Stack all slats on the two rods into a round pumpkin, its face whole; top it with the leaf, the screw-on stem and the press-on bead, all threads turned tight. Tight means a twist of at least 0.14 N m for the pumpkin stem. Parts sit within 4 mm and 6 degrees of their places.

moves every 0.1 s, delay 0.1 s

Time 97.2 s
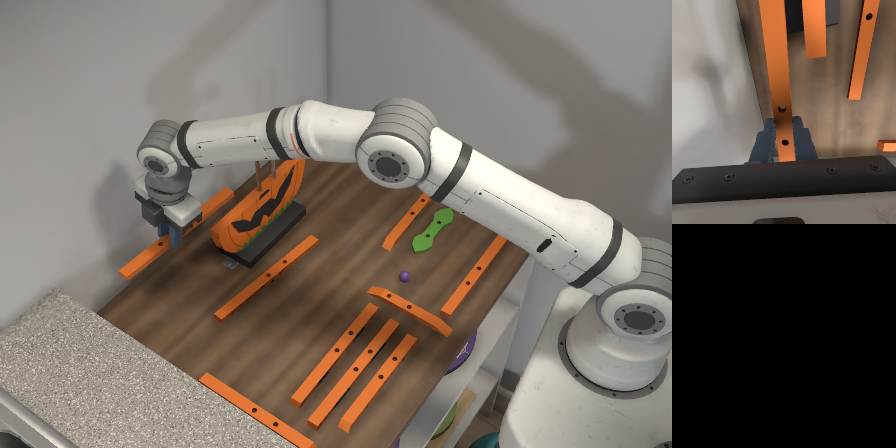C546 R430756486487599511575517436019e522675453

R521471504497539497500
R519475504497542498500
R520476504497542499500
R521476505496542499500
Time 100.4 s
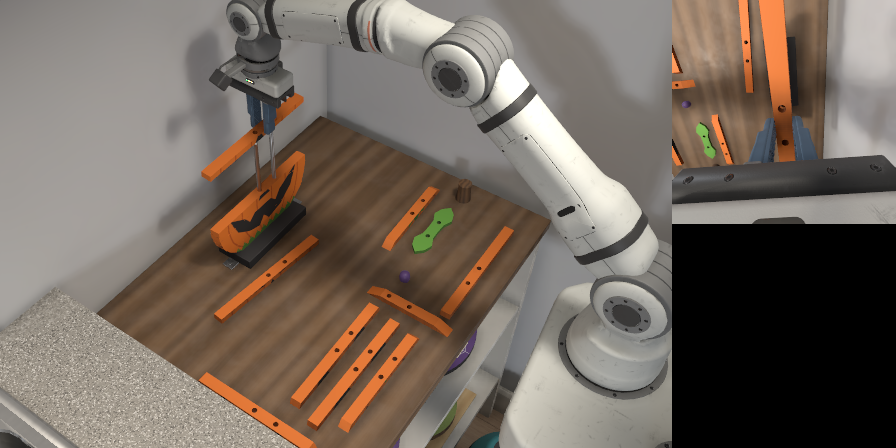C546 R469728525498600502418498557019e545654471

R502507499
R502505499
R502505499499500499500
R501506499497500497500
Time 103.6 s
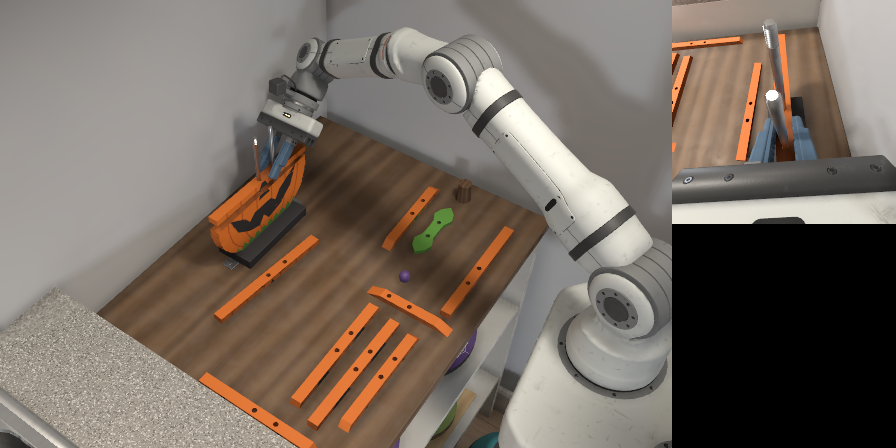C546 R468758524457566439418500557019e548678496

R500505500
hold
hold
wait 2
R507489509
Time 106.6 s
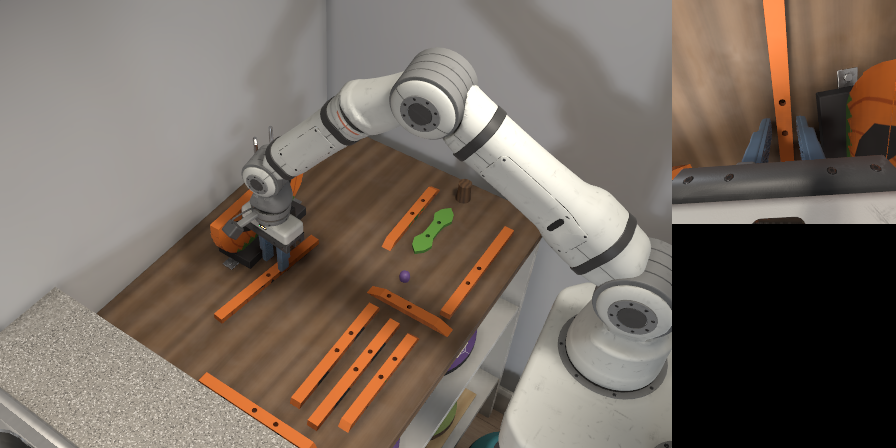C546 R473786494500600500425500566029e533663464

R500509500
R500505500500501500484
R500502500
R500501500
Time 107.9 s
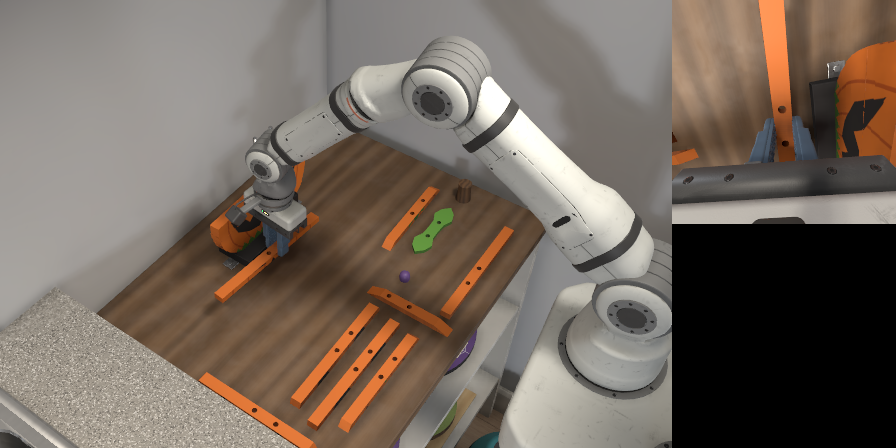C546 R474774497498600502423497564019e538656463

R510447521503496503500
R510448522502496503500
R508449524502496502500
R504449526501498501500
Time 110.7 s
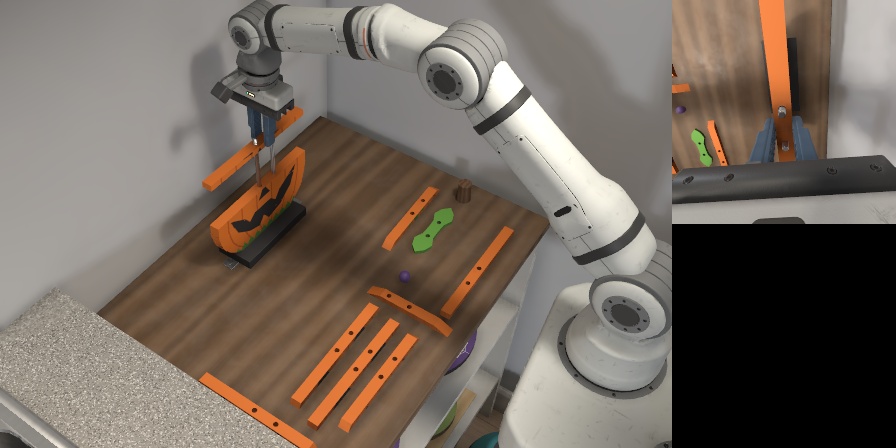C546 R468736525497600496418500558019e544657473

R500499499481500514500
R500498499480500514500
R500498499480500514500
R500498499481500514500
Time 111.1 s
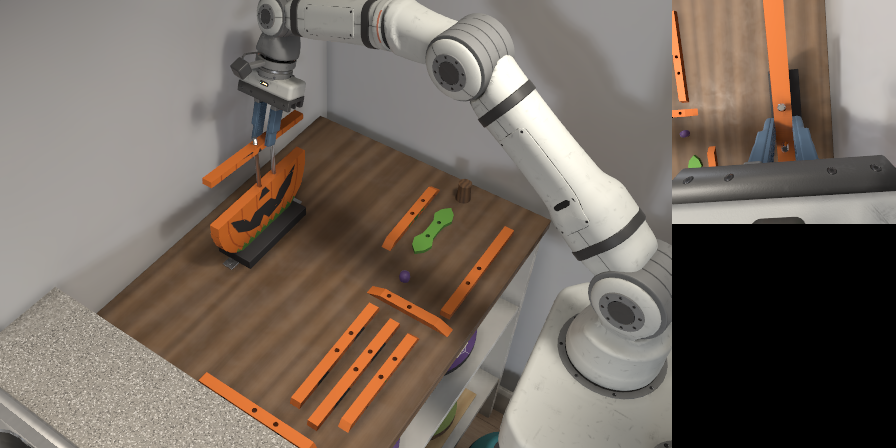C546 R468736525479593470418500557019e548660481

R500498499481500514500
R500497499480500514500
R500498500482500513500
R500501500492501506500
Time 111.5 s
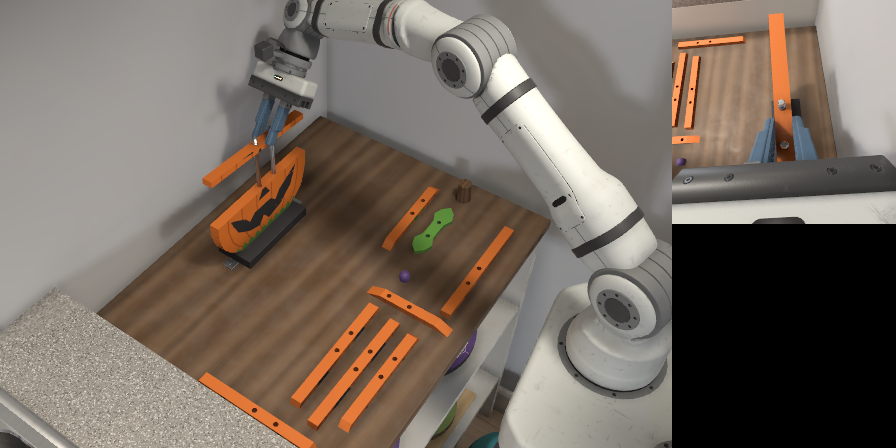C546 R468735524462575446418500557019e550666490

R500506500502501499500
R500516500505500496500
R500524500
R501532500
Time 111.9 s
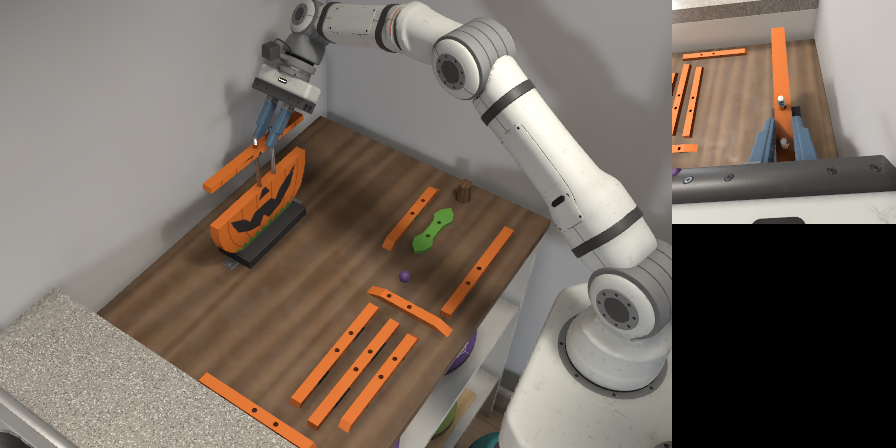C546 R468738524460572443418500558019e550668491

R501535500
R501532500
R500526500
R500517500
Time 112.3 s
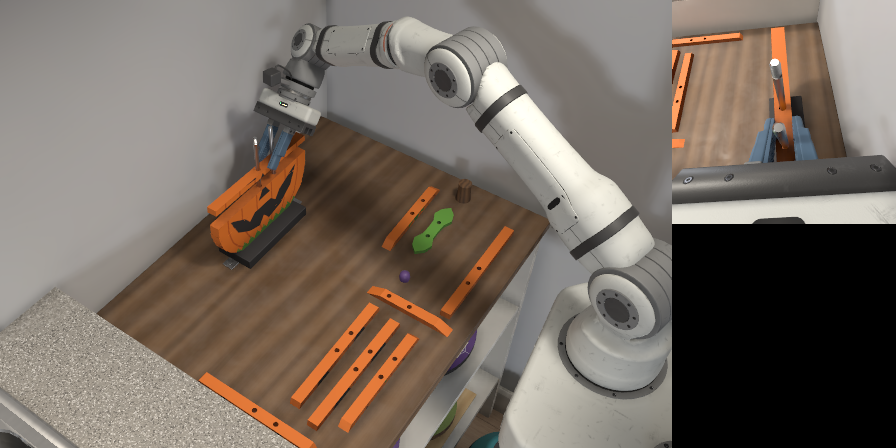C546 R468752524460572443418500557019e548673493

R500510500500500500510
R501504500500500500509
hold
hold
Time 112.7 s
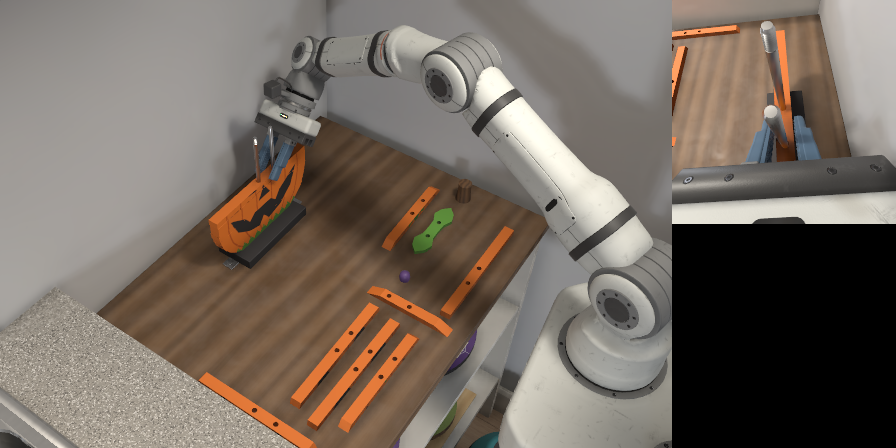C546 R468757525460572443418500557027e548676494

hold
hold
R506489508
R513478516
R522471521
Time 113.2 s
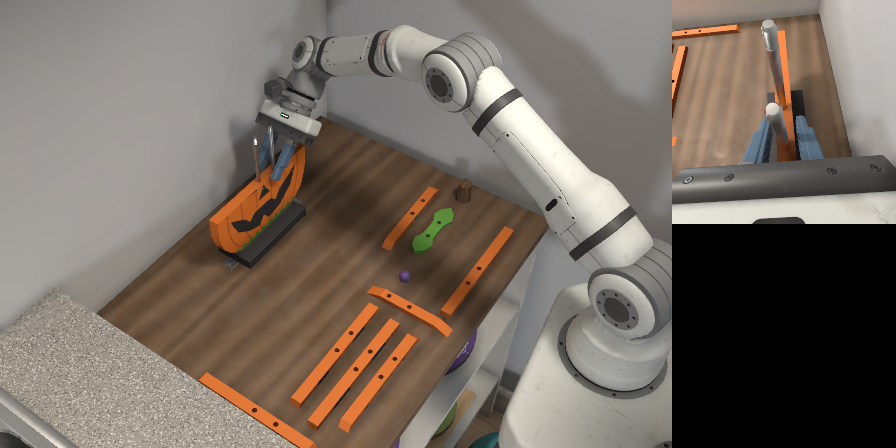C546 R469756525460572443418500557028e548676495

R529472518501500500500
R539485504503500498500
R548500489506499495500
R551510479508499493500
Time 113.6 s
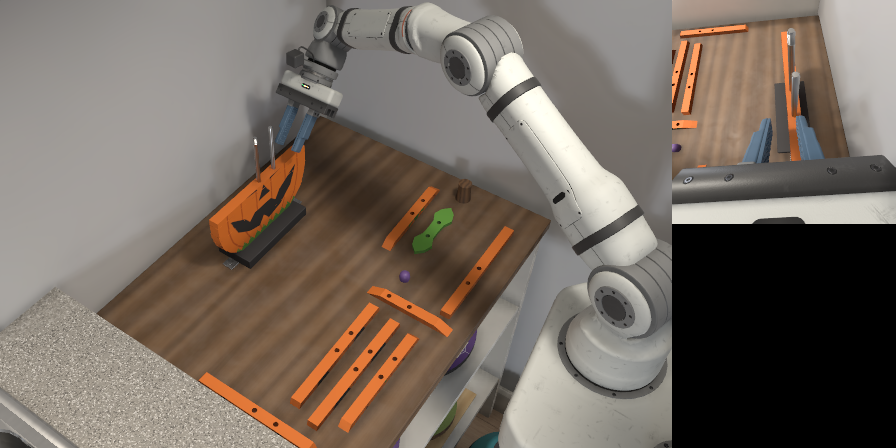C546 R481746532461574445418500558028e556667495

R550513477510499492500
R550516476510499491500
R549516476510499490500
R549517476511499490500
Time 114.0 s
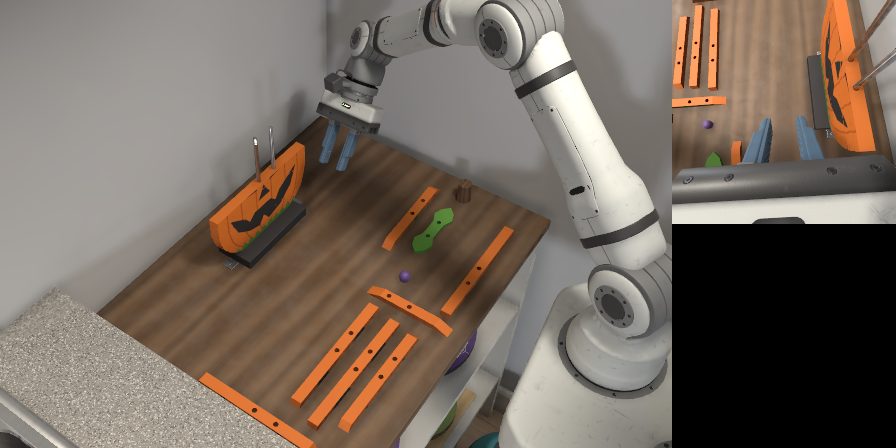C546 R502751523469584455418501557028e565650487

R548517476511499490500
R548518476510499490500
R548519476510499491500
R548519476511499491500
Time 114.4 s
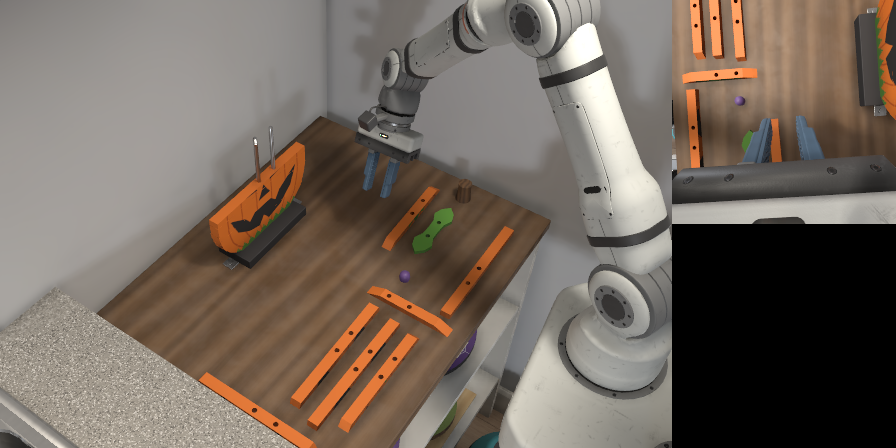C546 R522759513482593468418503556028e572639477

R547519476511499490500
R546520476510500490500
R546521476510500491500
R545521476510500491500
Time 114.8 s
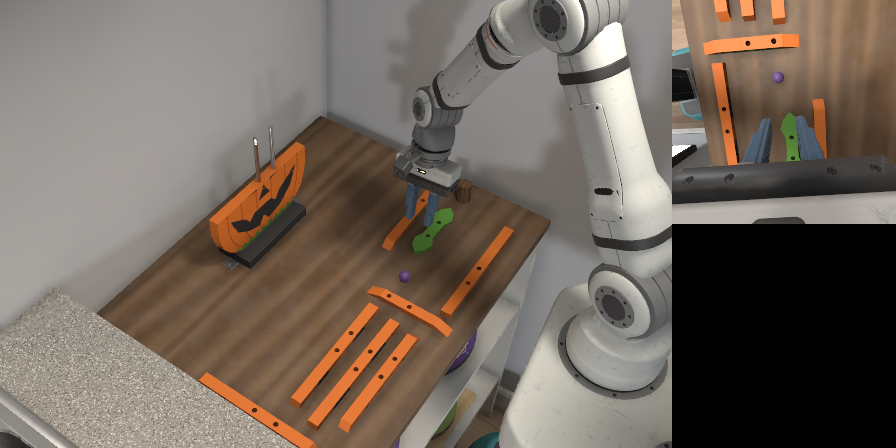C546 R542767503494598483418505556028e577633470

R542521477509499492500
R536521480506499494500
R529519483503500497500
R520517488
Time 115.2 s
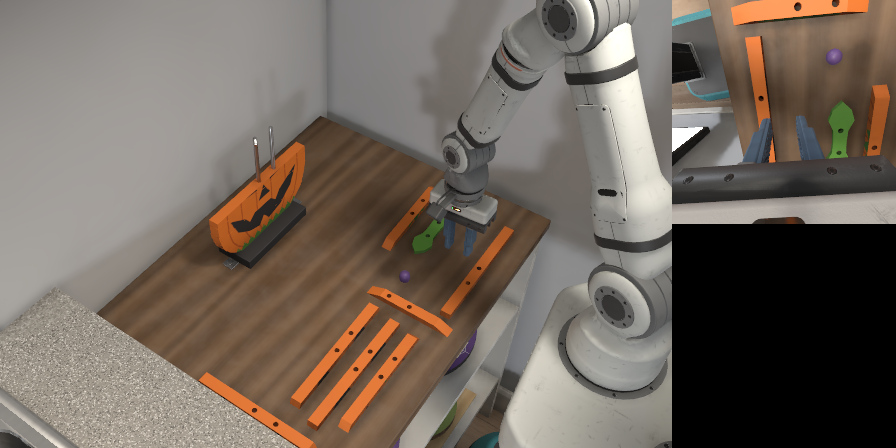C546 R560776494504600495418506556028e578632468

R513514492
R506509496
R502503499
hold
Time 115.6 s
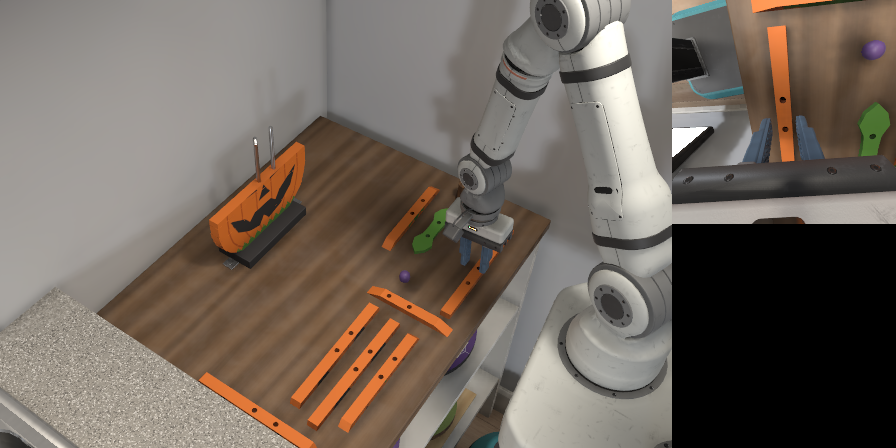C546 R566782491505600496418507557028e577634472

hold
R500509500
R501518501
R501520501
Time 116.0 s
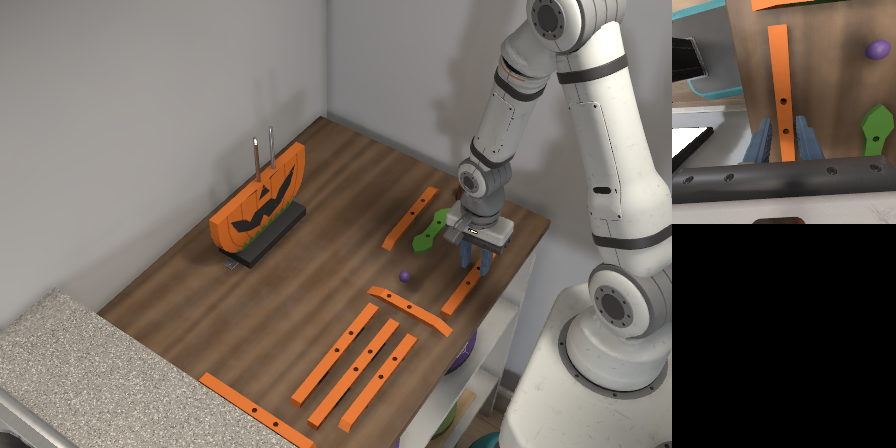C546 R566784490505600496418507557028e576635473

R500515500
R500509499
R500505500500500500485
hold
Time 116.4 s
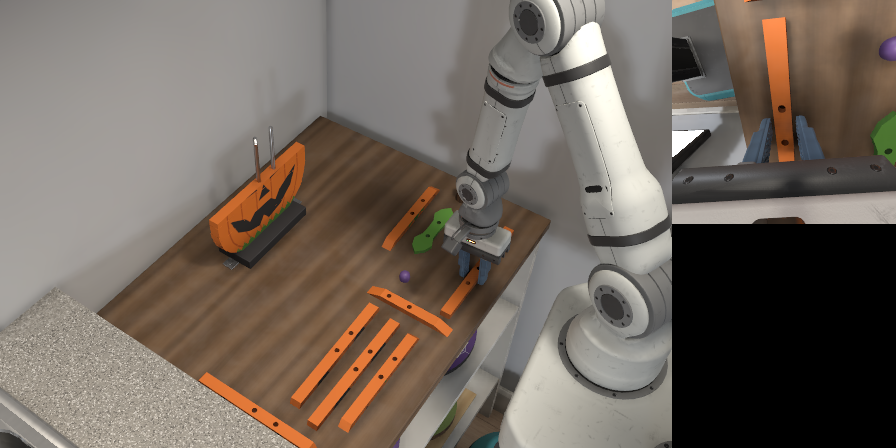C546 R566790490505600496418507557028e572640479

R501501500
hold
hold
hold
R498487501
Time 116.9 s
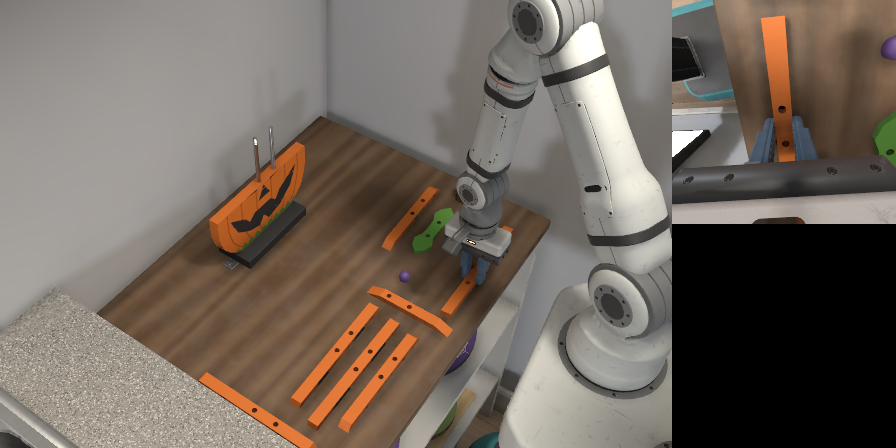C546 R566791491505600496418507557019e572640479

R494472502500498499490
R484462506500490500500
R475460509500480500500
R469463512500470500500
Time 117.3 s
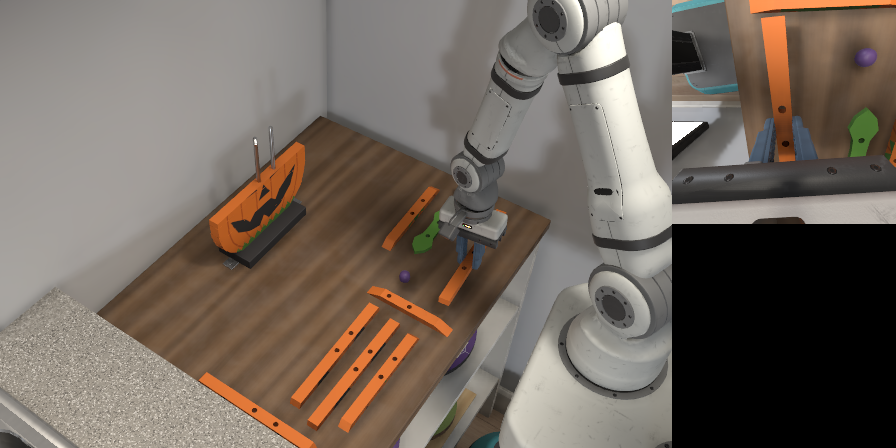C546 R562779492506600497413507549019e576634471

R467467513500463499500
R466470513500460499500
R465472514500460500500
R465474513500460500500
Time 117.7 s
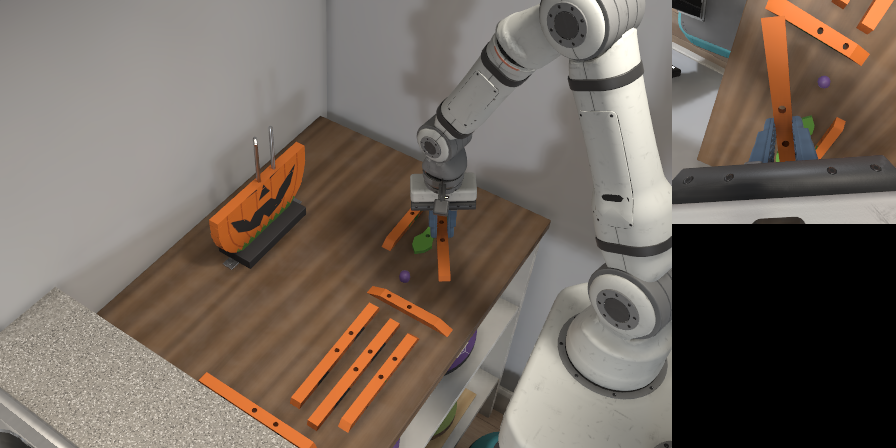C546 R550767497508600500400508505019e577629461

R465474514500459500500
R464475514500459500500
R463476514500460500500
R463477514500460500500
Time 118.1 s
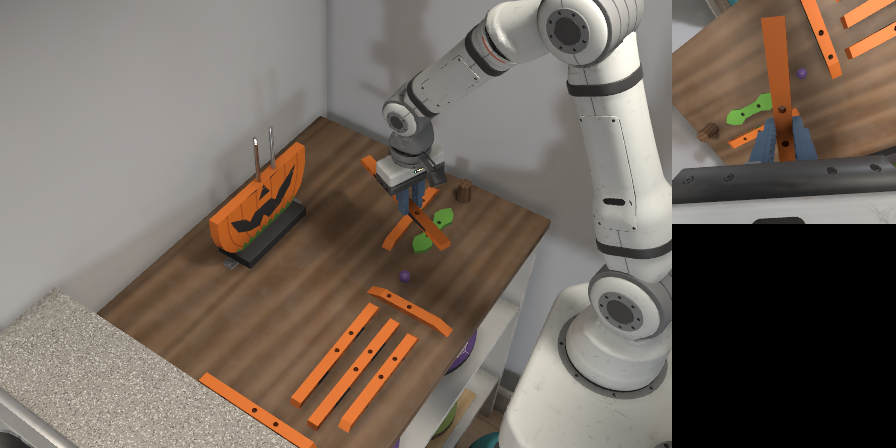C546 R533754503507600505418508443019e576628457

R462477514500459500500
R462477514500459500500
R462478513501459500500
R462478514501460500500
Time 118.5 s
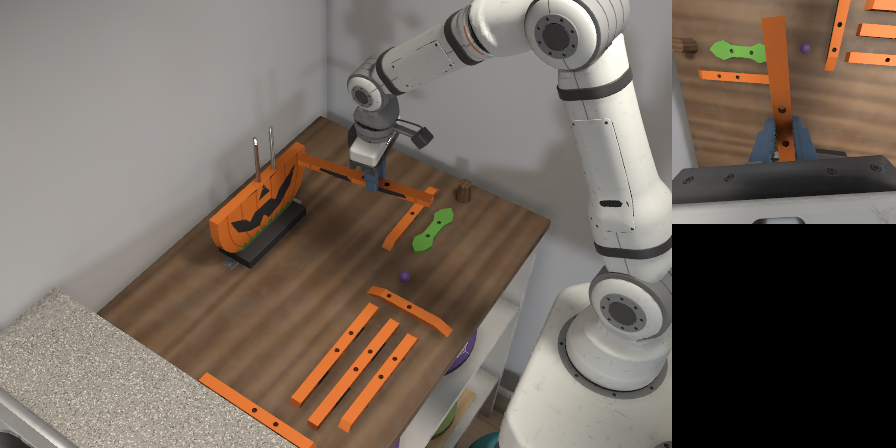C546 R519746508504600508457509410019e572629457

R461478514501460500500
R460479514500459500500
R460480514500459500500
R460481513500459501500
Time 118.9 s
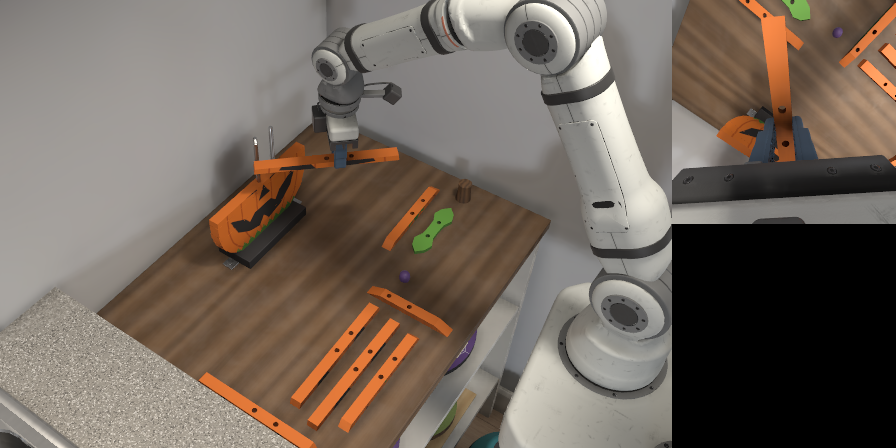C546 R500736514499600509522509403019e567632458

R460481513501460501500
R458482514501462501500
R457483515500466501500
R460486514500476501500
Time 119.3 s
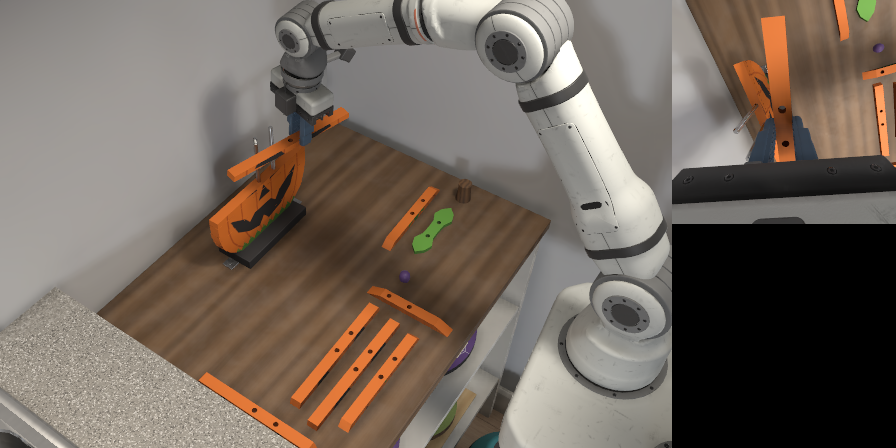C546 R483728520493599507570510429019e559638462

R466490512500487501500
R474496508500494500500
R482502506
R491503503
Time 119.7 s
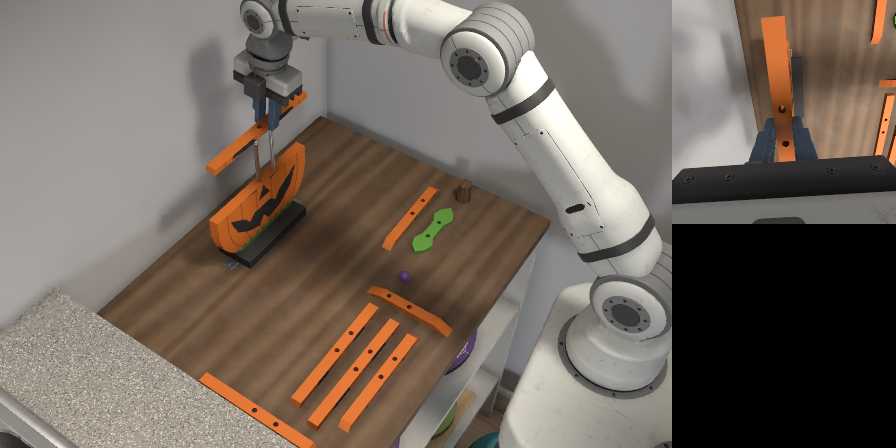C546 R470725524492600506582510444019e550647468

R498501501
hold
hold
R500505500
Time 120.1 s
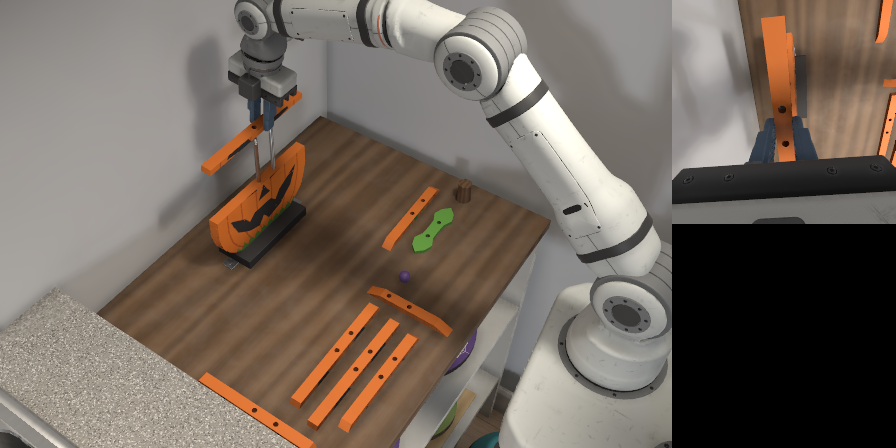C546 R468725524492600506582510443019e548650468

R501509500501501500500
R501512500
R500511500
R501509500
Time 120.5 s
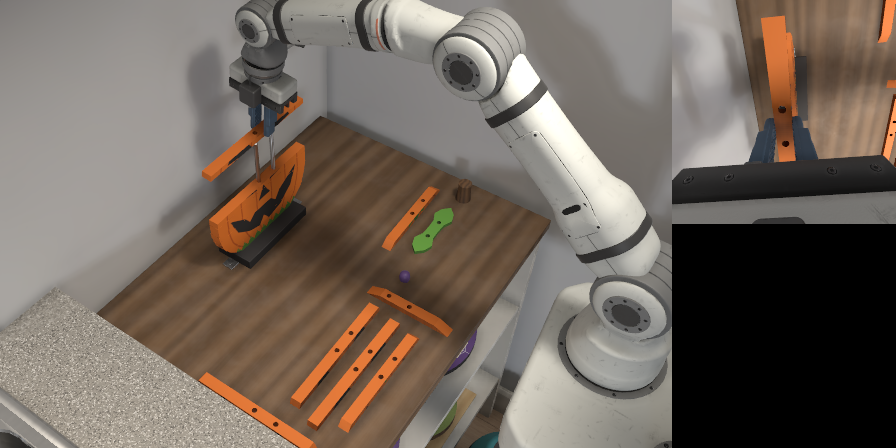C546 R469729525492599507581510443019e548650468

R501507499
R502505499
R502506499499500499500
R501509499496499495500
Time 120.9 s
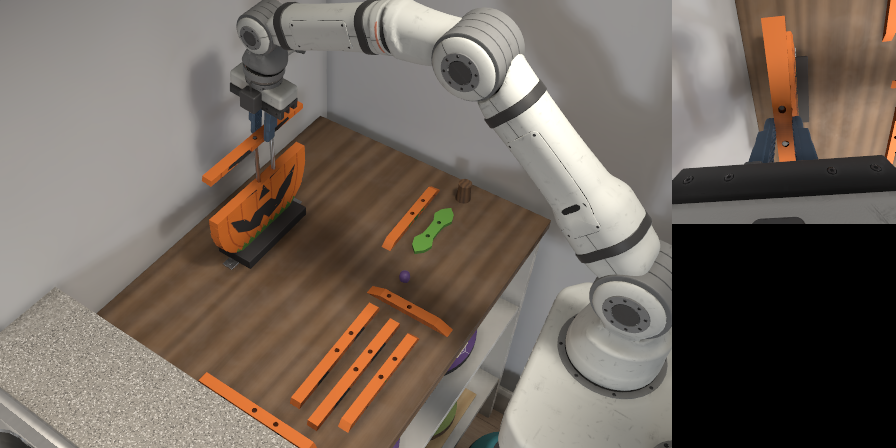C546 R468732525491599507581511442019e547650469

R501512500495499490500
R500510500502500487500
R500505501513501487500
R501500500519500486500
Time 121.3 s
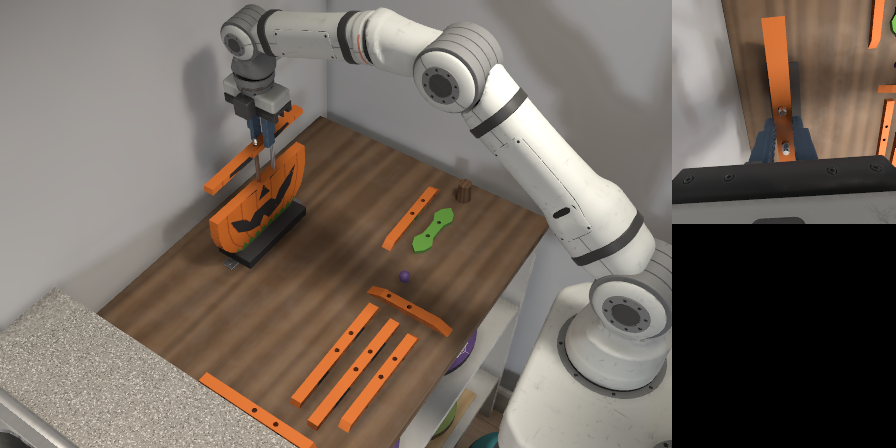C546 R468736525505600507582500443019e542657471

R501500500519500486500
R501499500519500486500
R501499500519500486500
R501499500519500486500
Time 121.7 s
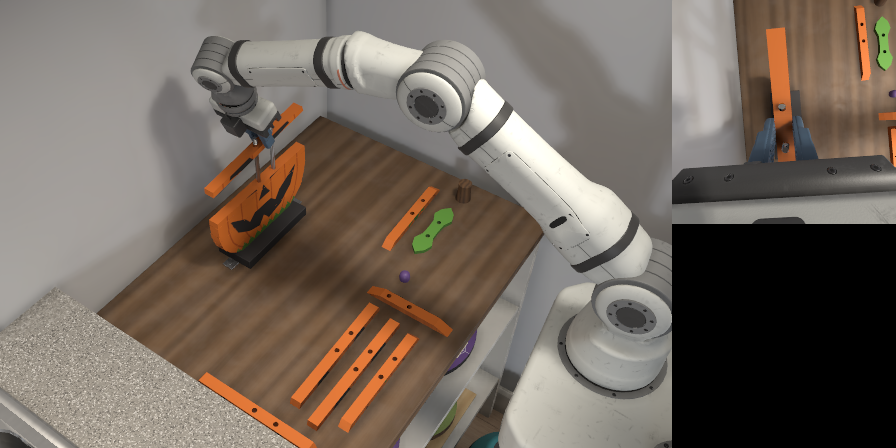C546 R469736525522593531582500443019e536660464

R501498500520500486500
R500498500520500486500
R500499500518500487500
R500502500508500494500
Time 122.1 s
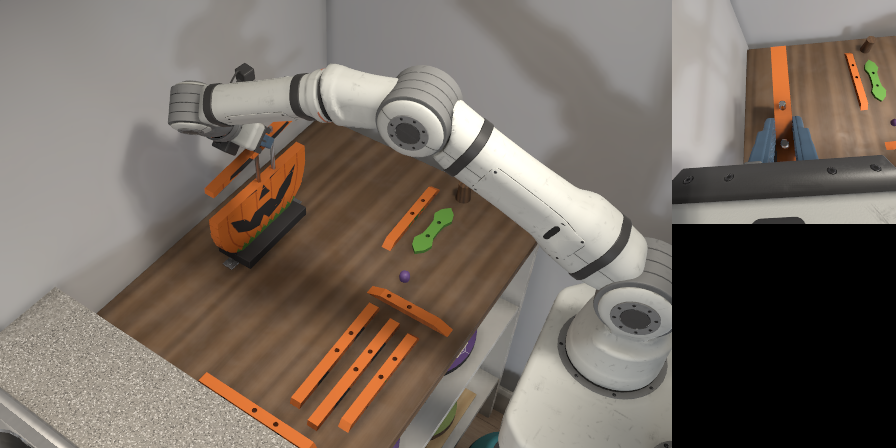C546 R469735525540572557582500443019e529666459

R500508500498500502500
R500521500495500504500
R500531500497500502500
R500537500
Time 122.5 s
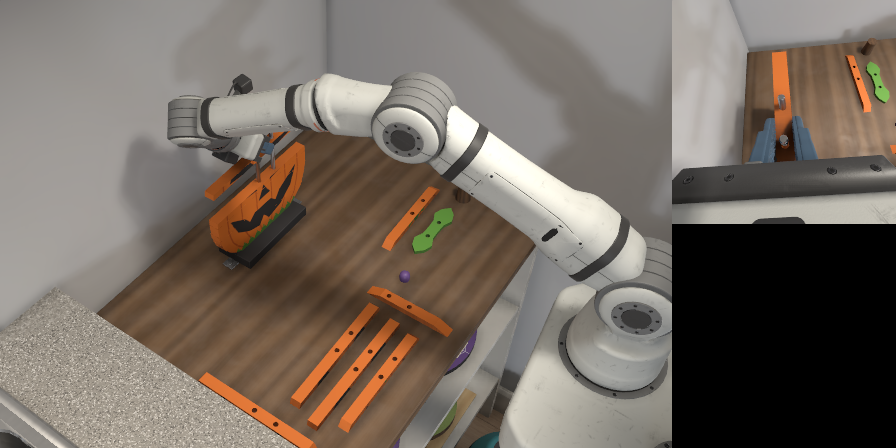C546 R469741525540571557582500443019e527668458

R500535500
R500525500
R500514500500500500510
R500505500500500500509
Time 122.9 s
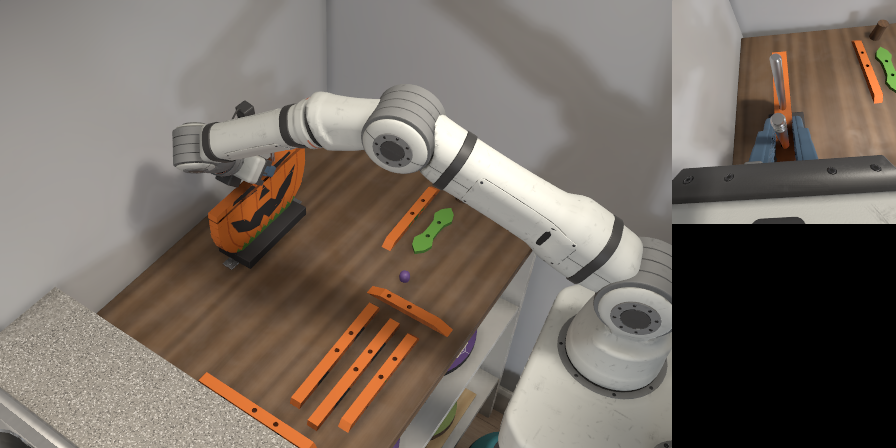C546 R469753525540572557582500443019e524674460

hold
hold
hold
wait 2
R494489491
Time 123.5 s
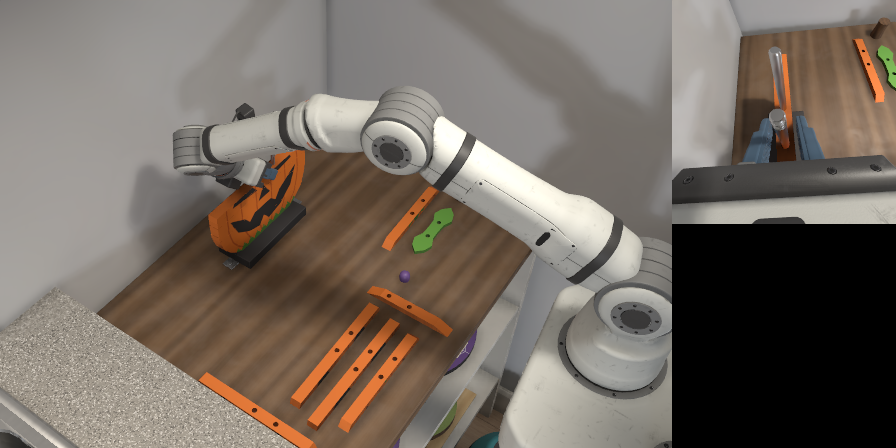C546 R469754525540572557582500443028e524675460

R489478482
R486471471
R491473465499500501500
R504487458496500503500
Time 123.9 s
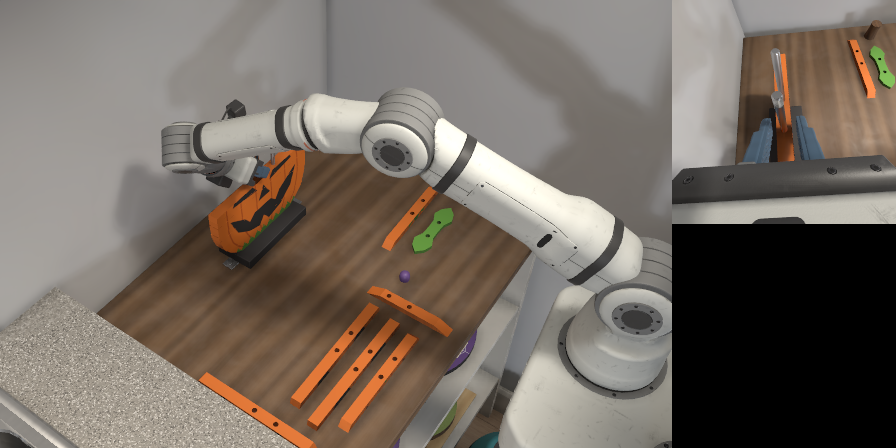C546 R465747519540572557582500443028e524673456

R520503454493500505500
R529514453490500507500
R530518454488500508500
R530520455487500509500
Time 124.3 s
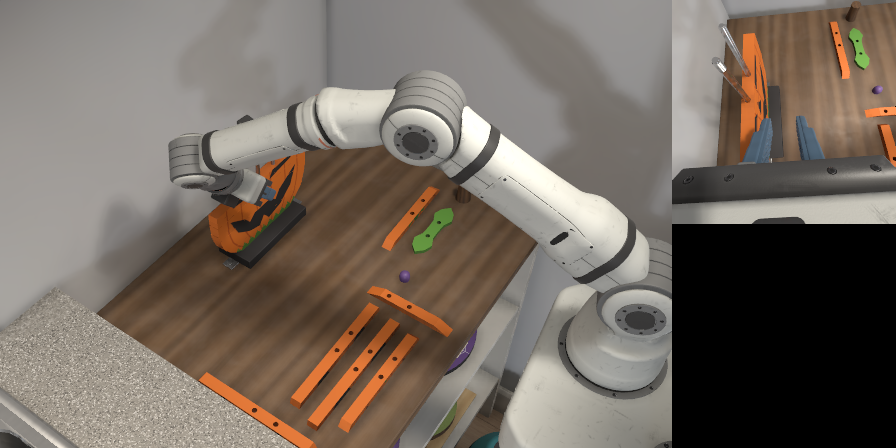C546 R471746500535579551582500443028e530658448

R531521455486501509500
R531521456486501509500
R531522456487500509500
R531523457487500509500
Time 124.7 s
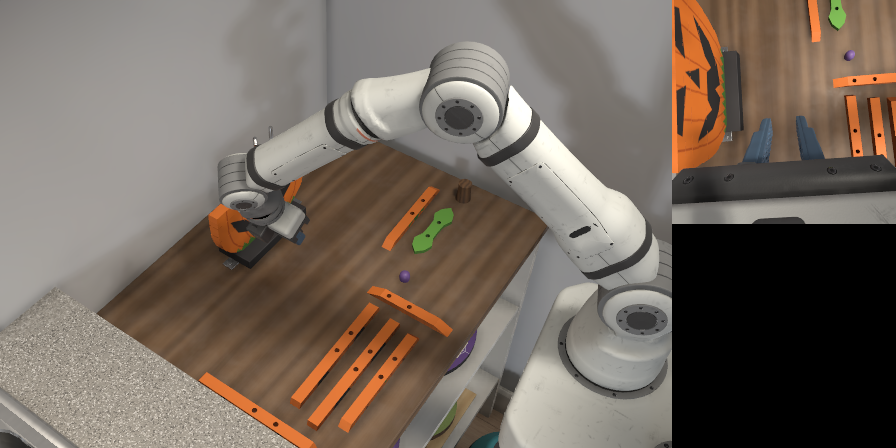C546 R484755482524591535582500443028e541645443

R531523457487500509500
R530523458486500509500
R530524459487500509500
R530525460487500508500
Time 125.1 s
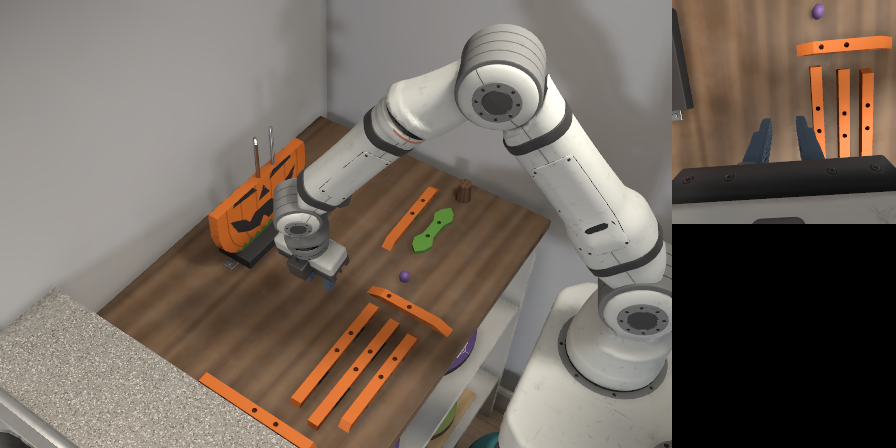C546 R497765464512598517582500443028e550637440

R528526462488500507500
R524524468492500505500
R520522475495500503500
R515520482
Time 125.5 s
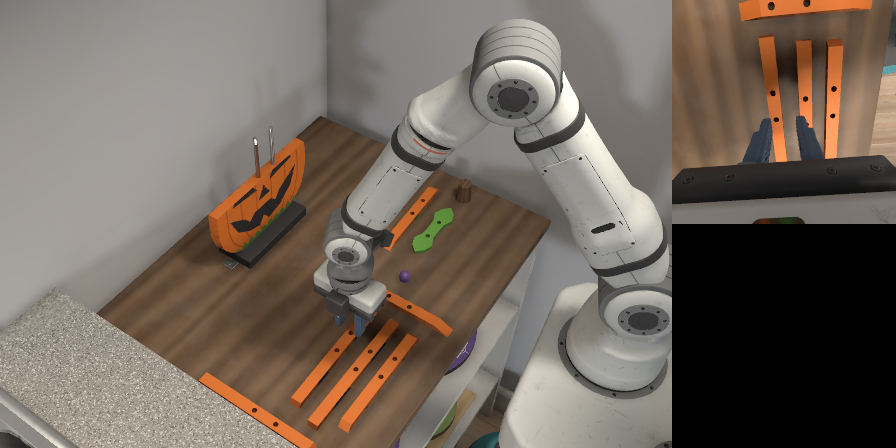C546 R508775449501600502582500443028e552635438

R510517489
R504509495
R501503499
hold
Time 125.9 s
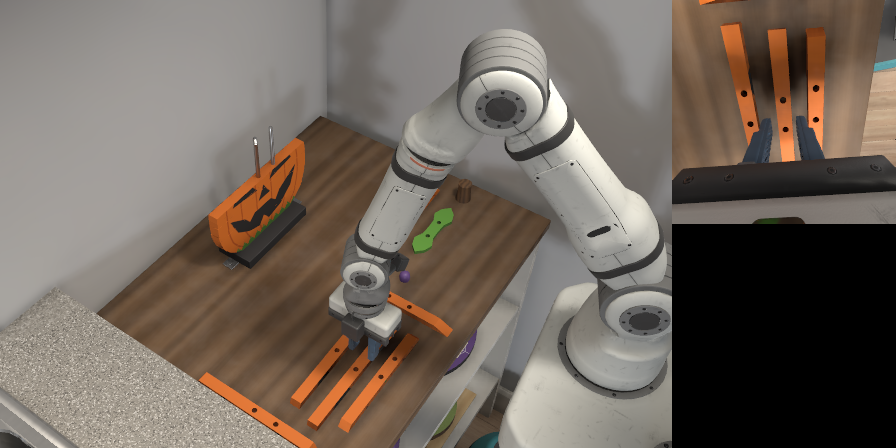C546 R513782443500600500582500443028e549638436

hold
R500510500
R500519499
R500521499
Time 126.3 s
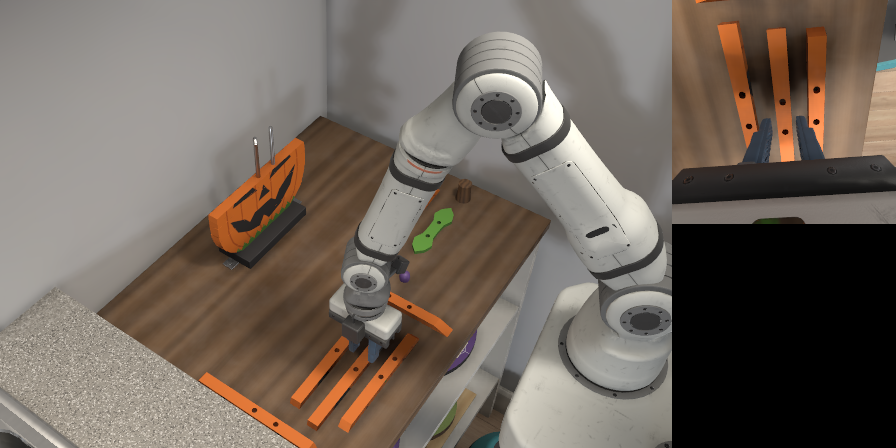C546 R513785443501600500582500443028e548639437

R500515500500500501500
R501509500
R500505500500500500485
hold
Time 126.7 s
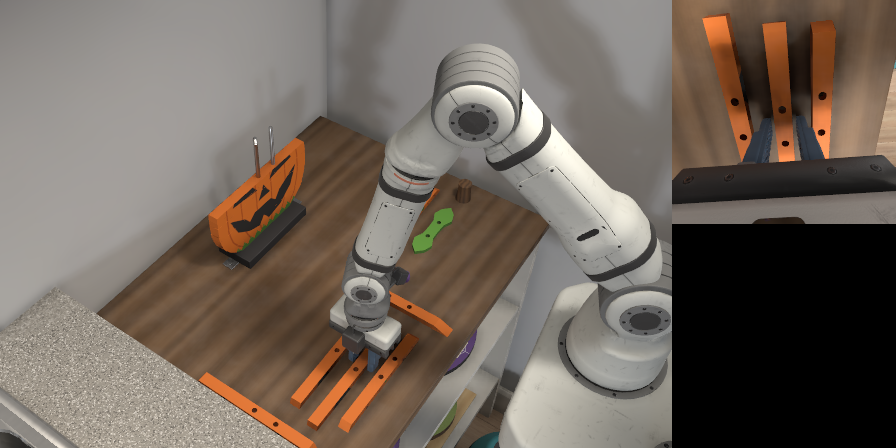C546 R513791443500600500582500443028e542643438

R500501500
hold
hold
hold
R499486503500500500490
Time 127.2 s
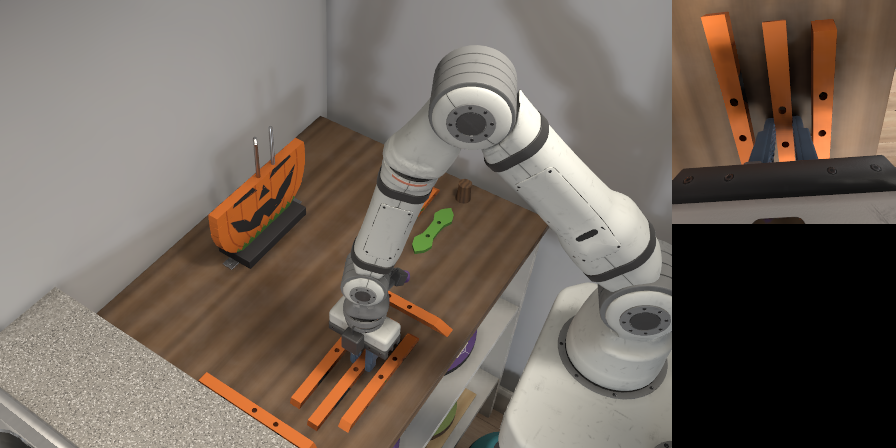C546 R513791443500600500582500443019e542644438

R496471508
R490462520500500501500
R484461530
R480461538501500501500
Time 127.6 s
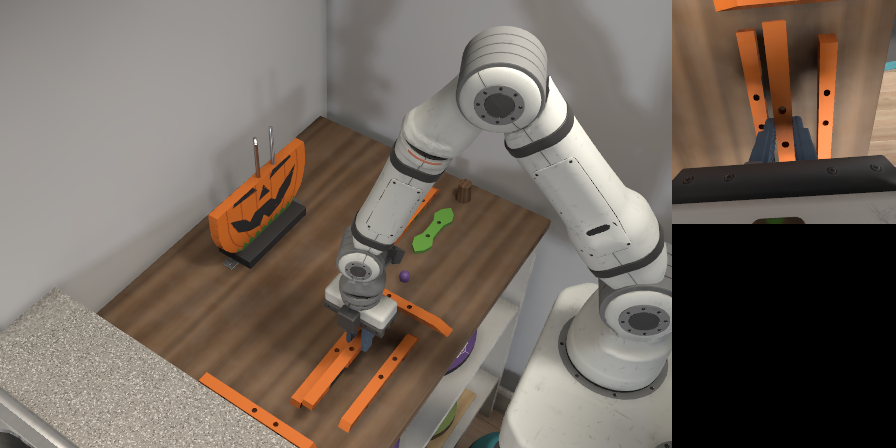C546 R511781447500600500582500443019e549638439

R478462540
R478464541502500502500
R478466541
R478466542501500502500
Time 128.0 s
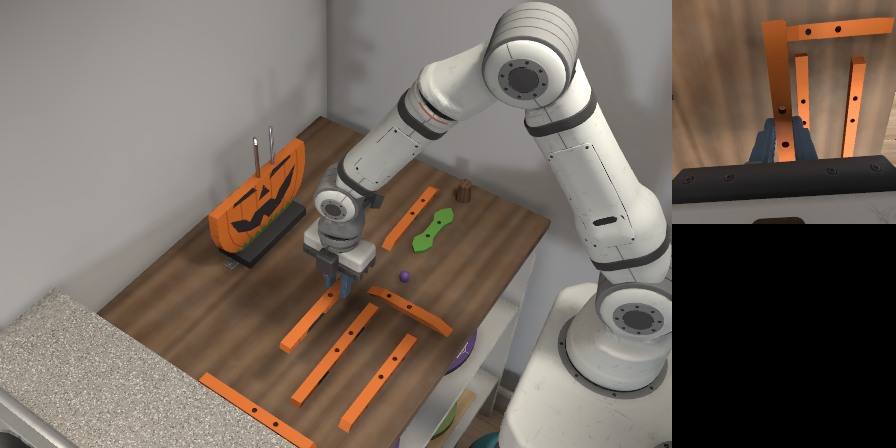C546 R501764465498600501582503443019e557633444

R477466542501500502500
R477467543502500502500
R477468543
R477468543501500501500
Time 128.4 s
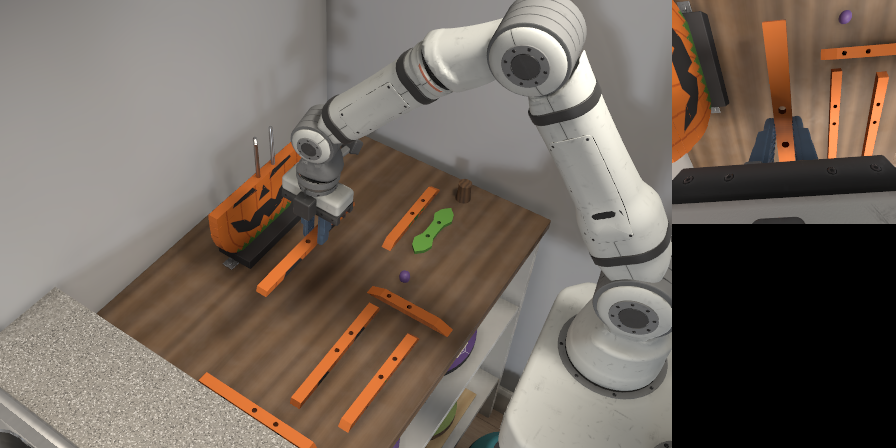C546 R491750483495600503582506443019e560633449

R477469543501500502500
R477470544502500502500
R476470544
R476472544501501501500
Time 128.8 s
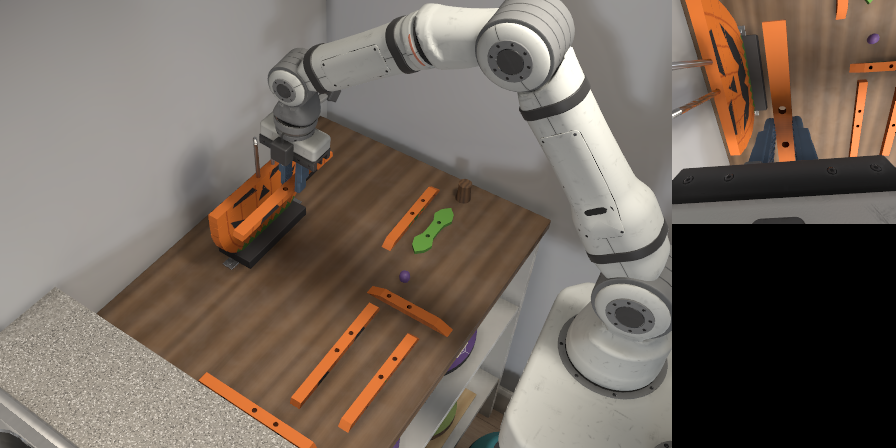C546 R482737501493600505582508443019e558636455

R477474543501500502500
R479478540
R482483534501500501500
R486493526
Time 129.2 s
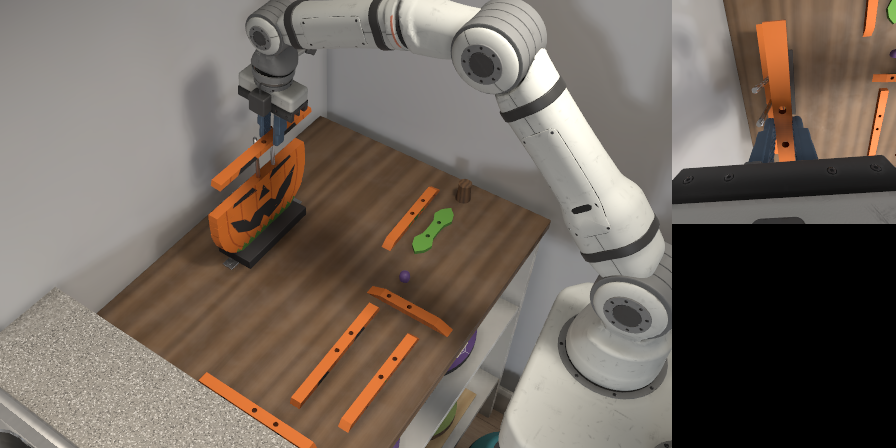C546 R472726518492600505582510443019e552643464

R490499518
R495501509
hold
R501500500
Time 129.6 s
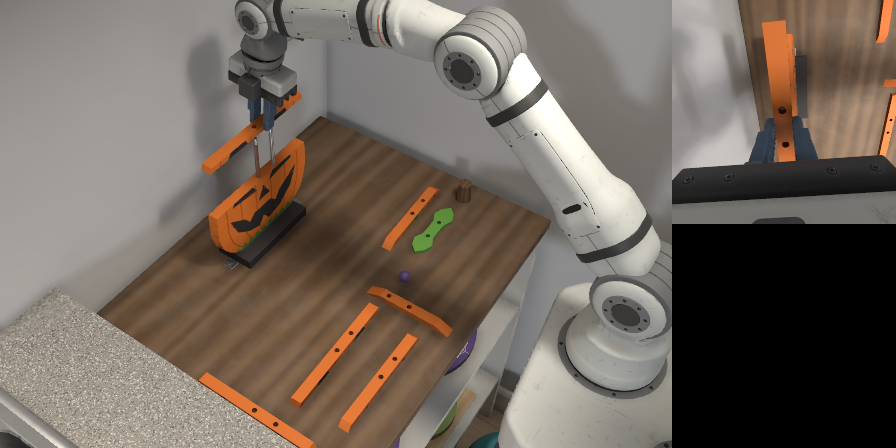C546 R468726525492599506582510443019e548650469

hold
R500501500
R500504499
R500508499
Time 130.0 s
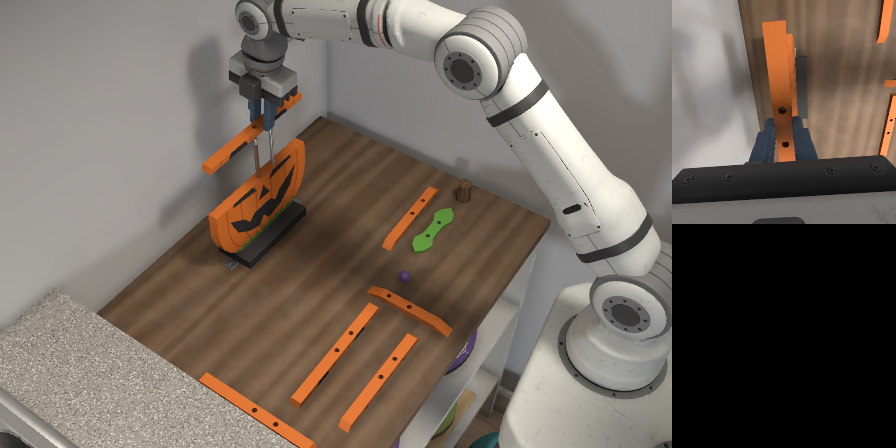C546 R468726525492599506582510443019e548649469

R501511500
R501512500
R501510500
R501507499
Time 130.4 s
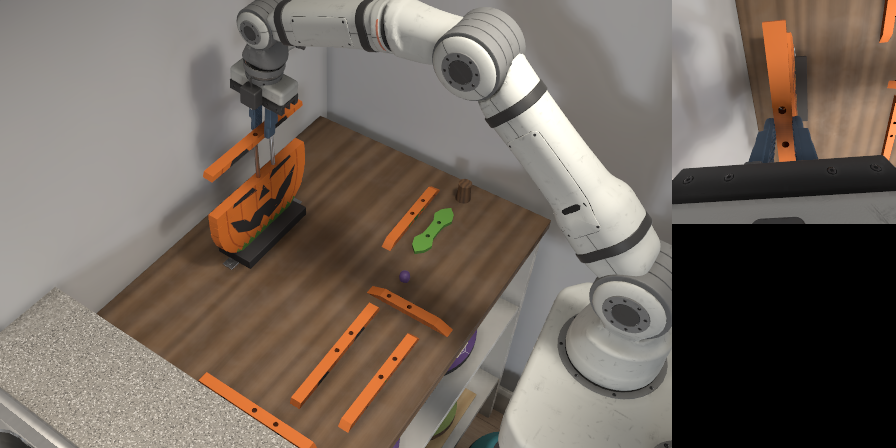C546 R469731525491599506582511443019e548650469

R502505499
R502505499499500499500
R501509499497500494500
R501512499495499490500
